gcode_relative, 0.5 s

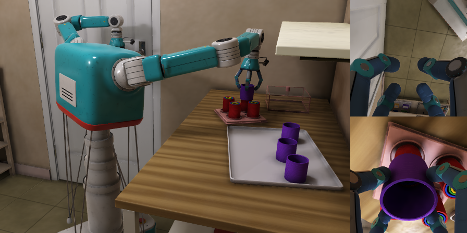R 559 -344 125, -8 0 -100, -80 -60 6, 55, tips 0 -34 123, 34 0 123, 0 34 123, -34 0 123. L 302 385 161, -1 0 -100, 0 -100 0, 31, tips 0 23 123, 22 0 123, 0 -22 123, -22 0 123. Base. Camera -526 -1283 474, 56 76 -33, 81 -59 1

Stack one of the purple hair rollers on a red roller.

T1 G91 G1 X1.7 Y0.0 Z-52.5 A0.0 B0.0 C0.0 S52.8
T1 M100 (thumb) 0.0 -1.0 0.6
T1 M100 (index) 1.6 0.0 -0.1
T1 M100 (middle) 0.0 0.9 0.2
T1 M100 (ring) -1.6 0.0 -0.1
T2 G91 G1 X0.0 Y0.0 Z0.0 A0.0 B0.0 C0.0 S31.9
